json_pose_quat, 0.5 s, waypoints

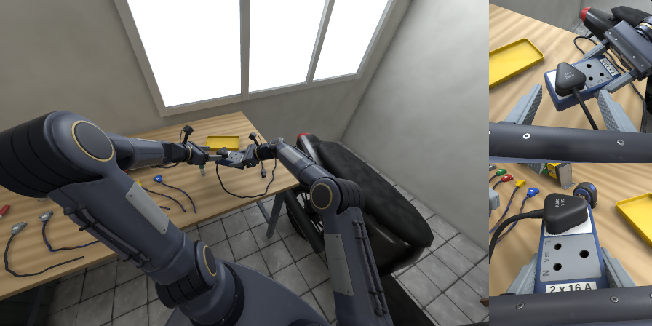R 517 343 119, -18 84 -51, 98 21 -1, 70. L 446 407 190, 80 -24 -55, -28 -96 1, 72. Camera 44 40 672, 62 33 -72, 47 -88 0
{"right": {"position": [0.517, 0.343, 0.119], "rotation": [0.387, -0.549, -0.673, -0.309], "gripper": 0.070}, "left": {"position": [0.446, 0.407, 0.190], "rotation": [0.070, 0.871, -0.125, 0.470], "gripper": 0.072}}

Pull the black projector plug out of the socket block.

{"right": {"rotation": [0.388, -0.549, -0.673, -0.310], "gripper": 0.060}, "left": {"position": [0.495, 0.393, 0.155], "rotation": [0.066, 0.870, -0.122, 0.473]}}
